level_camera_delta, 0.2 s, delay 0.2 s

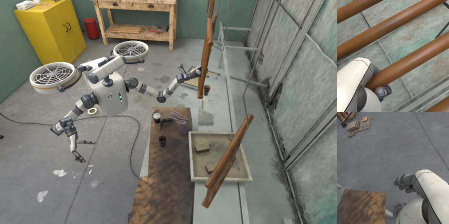R -482 974 620, 79 60 -10, -32 28 -90, 96, tips 15 -12 123, 21 106 124, 4 106 125, -13 107 122, -28 104 102. L 300 755 1172, 80 -27 -53, -52 12 -85, 13, tips -13 -11 120, 22 -39 68, 6 -39 63, -9 -37 57, -22 -37 54. Camera 1768, 0 71 70, 100 0 0

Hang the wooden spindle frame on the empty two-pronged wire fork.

R500500500t500500500 L564531489501504501501t500500500i500500497m499496502r498499503l502498500
